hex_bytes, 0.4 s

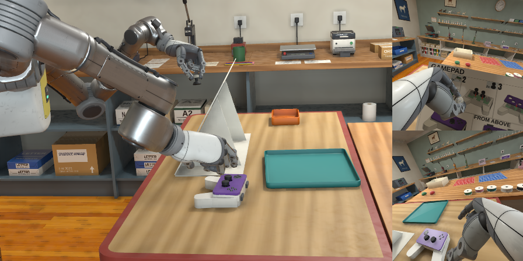R 11 410 1221, 11 67 73, 98 2 -17, 54, tips 11 3 134, 16 98 135, 7 47 80, -11 44 71. L -19 316 1812, 20 75 -63, -96 0 -29, 5, tips 16 -35 134, 17 -65 135, 7 -49 68, -12 -46 60. Base. Camera 553, -2 26 96, 100 6 0

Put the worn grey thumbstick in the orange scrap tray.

8008008008008008007B18008008008008008008008008008008008004605725188FC8026DBFFF800800800800800800800800800800800800800800800
